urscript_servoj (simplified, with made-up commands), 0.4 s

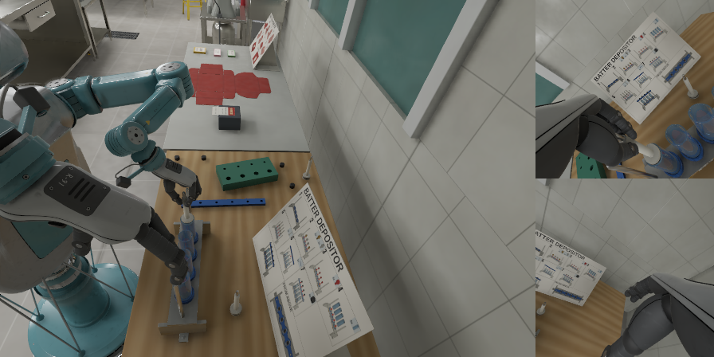R joints 121 31 -50 73 66 -114 31, 553 -250 543, 0 0 -100, 100 0 0, 96, tips 15 -12 123, 21 106 124, 4 106 125. L joints 111 26 -92 122 65 -101 108, 466 83 253, 2 2 -100, -96 -27 -2, 5, tips 15 -35 124, 24 -54 125, 6 -57 125. Torso joints 260. Base. Camera 707 -406 856, -4 73 -69, 98 16 11
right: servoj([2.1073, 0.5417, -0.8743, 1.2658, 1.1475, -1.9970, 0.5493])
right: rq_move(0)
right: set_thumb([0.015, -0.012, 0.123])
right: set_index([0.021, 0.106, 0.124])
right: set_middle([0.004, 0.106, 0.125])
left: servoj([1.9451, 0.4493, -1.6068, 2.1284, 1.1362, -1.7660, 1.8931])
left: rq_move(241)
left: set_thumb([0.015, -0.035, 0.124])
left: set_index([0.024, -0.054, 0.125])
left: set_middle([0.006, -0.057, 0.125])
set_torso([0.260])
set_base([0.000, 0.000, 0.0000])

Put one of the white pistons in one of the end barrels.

left: servoj([1.8968, 0.4477, -1.6460, 2.1398, 1.0727, -1.7483, 1.9197])
left: rq_move(255)
left: set_thumb([0.015, -0.042, 0.122])
left: set_index([0.023, -0.051, 0.124])
left: set_middle([0.006, -0.052, 0.123])
